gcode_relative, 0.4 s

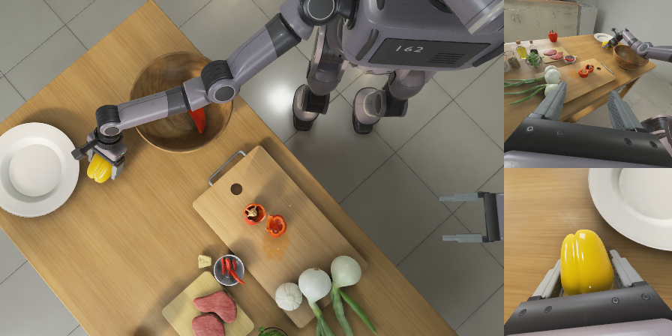R 415 -800 22, 46 -31 -83, -55 -83 0, 73. L 514 44 310, 9 -91 -41, -100 -10 0, 72. Camera 531 -368 1236, -11 -1 -99, -6 100 0

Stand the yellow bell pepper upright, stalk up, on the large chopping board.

T1 G91 G1 X2.4 Y-0.1 Z10.5 A-0.3 B0.5 C1.0 S66.6
